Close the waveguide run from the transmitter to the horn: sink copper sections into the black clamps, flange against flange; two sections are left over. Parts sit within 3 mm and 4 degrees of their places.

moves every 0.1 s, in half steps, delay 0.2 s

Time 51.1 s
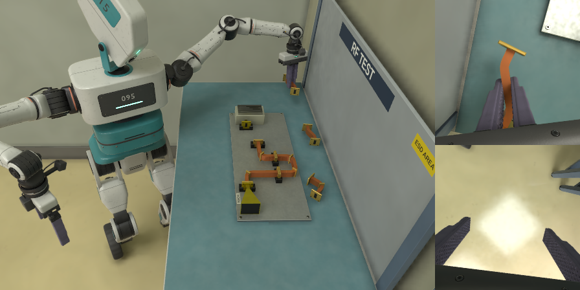C542 R378728407499600498572499430124e315663448 L590732616506599488409501459012e513660620

L439496410498492501500
L437500411496492501500
L437500411497494503500
L439500410499494503500
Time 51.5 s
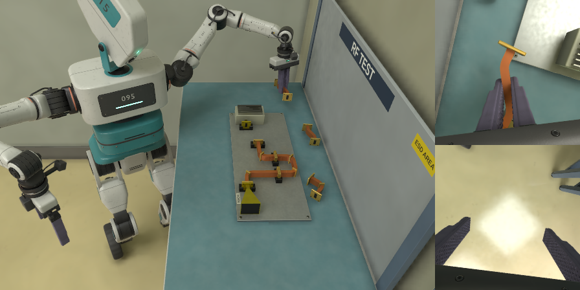C542 R378728407499600498572499430124e315663448 L577729597507599489411501454012e501651623

L439500410498494501500
L439500410498494501500e488482495
L439498412498492501500e497506505
L439498412498492501500e508524512
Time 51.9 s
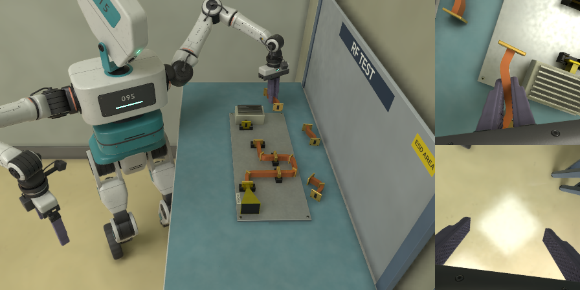C542 R378728407499600498572499430124e315663448 L565729580507599489413501451012e495643622

L439500412498494501500e517516501
L439502412498494501500
L443510417498494501500
L451518429499494503500
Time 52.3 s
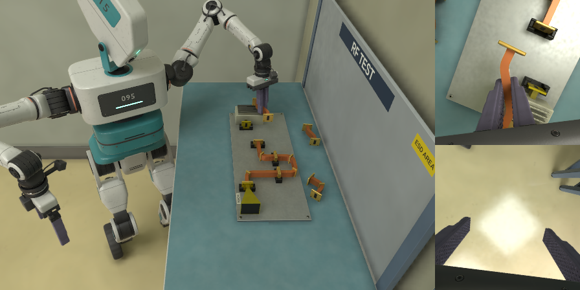C542 R378728408499600498572499430124e315663448 L549729558508599489416501446012e497645623

L469526453
L484528476498498501500
L493518492
hold
